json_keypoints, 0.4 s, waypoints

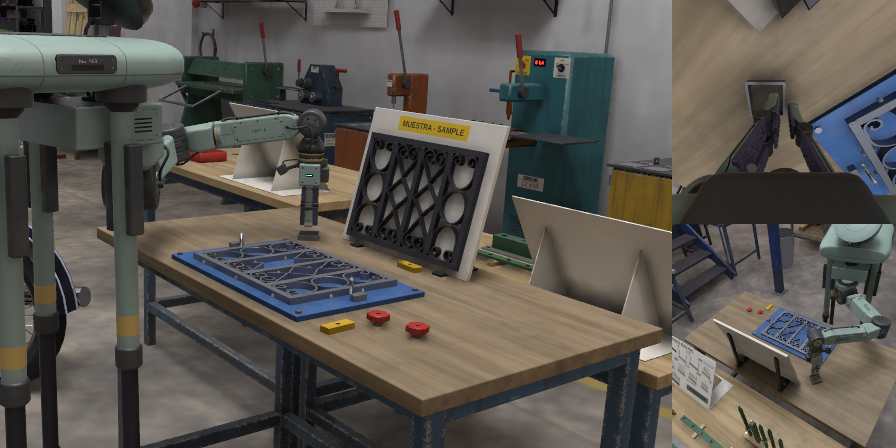R 740 -53 896, 0 0 -100, -80 -60 0, 10. Base. Camera -885 -1420 1359, 77 60 -22, 63 -78 4
{"arm": {"points": [739.9, -53.0, 1015.7, 751.8, -44.1, 895.7, 727.9, -62.2, 895.8]}, "base": [0.0, 0.0, 0.000]}

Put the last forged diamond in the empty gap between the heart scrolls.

{"arm": {"points": [739.4, -53.9, 979.7, 753.6, -43.5, 859.8, 726.4, -64.0, 859.6]}, "base": [0.0, -0.1, 0.000]}
